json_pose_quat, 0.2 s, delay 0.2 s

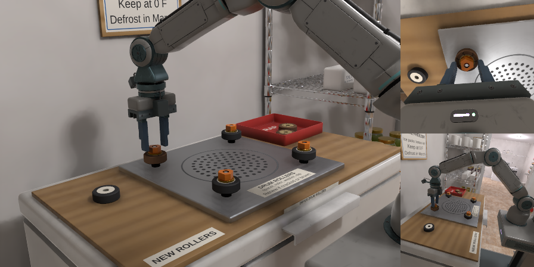R 667 130 85, 0 0 -100, 0 -100 0, 46. Camera -137 674 381, 73 -63 -27, -66 -75 -4
{"arm": {"position": [0.667, 0.130, 0.085], "rotation": [0.002, -1.000, 0.002, -0.002], "gripper": 0.046}}

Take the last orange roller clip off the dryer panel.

{"arm": {"position": [0.667, 0.130, 0.081]}}
